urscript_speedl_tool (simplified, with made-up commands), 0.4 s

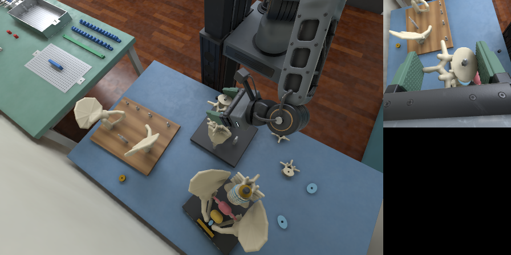R 47 486 286, -72 49 50, 57 1 82, 77. Base. Camera 868, -7 91 41, 100 7 0

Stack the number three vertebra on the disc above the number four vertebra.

speedl(in_tool([-0.135, 0.001, 0.073, -0.01, 0.00, 0.00]), a=5)
rq_move(73)
set_base([0.000, 0.000, 0.000])
